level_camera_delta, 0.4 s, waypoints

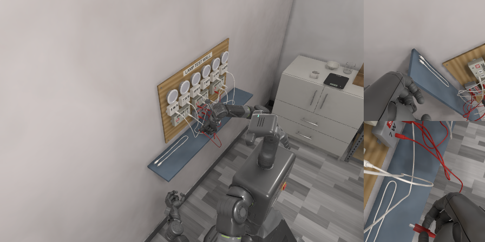R 61 1086 1066, -74 63 -25, 43 72 54, 0, tips 17 36 106, 19 55 108, 7 45 62, -10 43 56, -22 42 51. L -66 1140 688, 58 6 82, 78 -33 -53, 9, tips 17 -30 106, 17 -64 108, 6 -43 74, -10 -40 66, -21 -38 59. Base. Camera 2149, -3 68 73, 100 5 0

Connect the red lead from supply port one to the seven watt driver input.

R463495518497502502501t501510495i502489494m500499500r500501499l500500500 L500500500500500500499t500499500i500500500m500500499r500500500l501500500 B500500500
